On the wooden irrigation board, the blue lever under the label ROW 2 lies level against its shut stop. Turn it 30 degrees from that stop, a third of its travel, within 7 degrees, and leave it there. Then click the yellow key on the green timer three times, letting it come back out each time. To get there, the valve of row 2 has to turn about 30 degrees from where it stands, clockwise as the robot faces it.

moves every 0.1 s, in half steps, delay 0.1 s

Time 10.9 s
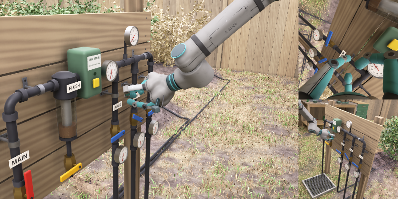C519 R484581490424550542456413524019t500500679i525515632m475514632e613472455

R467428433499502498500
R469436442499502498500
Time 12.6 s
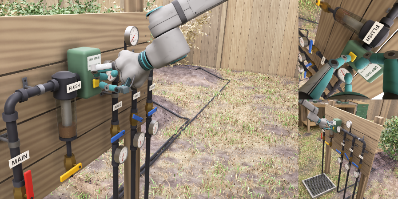C519 R462567477426551543456414525019t500500679i525515632m475514632e604475453

R485500507
R496498501
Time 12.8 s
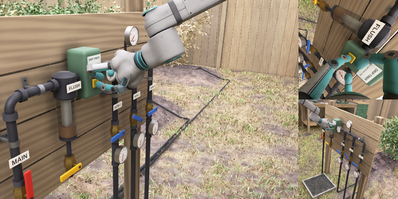C519 R461567477426551543455414525019t500501678i525515632m475514632e603476454

R509496495
R518498490
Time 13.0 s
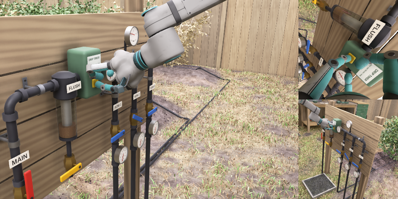C519 R462567477425551543456414525019t500499679i525515632m475514632e604475454

R516500491
R504500499
